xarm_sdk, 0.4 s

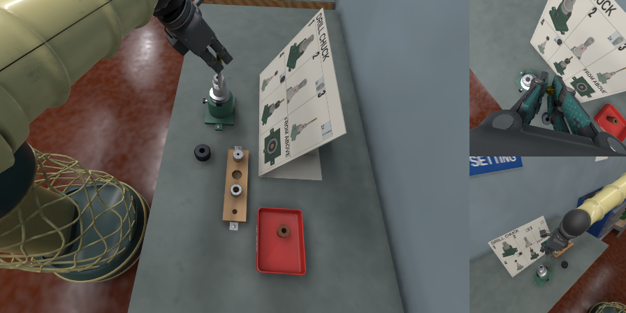R 763 101 273, 46 20 -86, 40 -92 0, 11. Camera 729 -357 668, 8 44 -89, 99 -15 1
arm.set_servo_cartesian([763.5, 101.1, 272.5, 179.8, -30.3, 23.6])
arm.set_gripper_position(82)

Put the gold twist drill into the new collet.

arm.set_servo_cartesian([764.3, 155.3, 258.7, 179.9, -30.6, 27.8])
arm.set_gripper_position(0)
